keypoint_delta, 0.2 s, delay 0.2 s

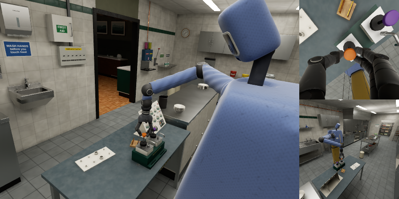R 11 682 1108, -1 100 4, 98 0 21, 27, tips 0 -25 176, 15 24 178, -15 25 178. Base. Camera 921, 3 34 94, 100 -8 0

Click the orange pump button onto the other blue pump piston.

R508511459501490564473490558t500515495i500487496m500489497 B500500500
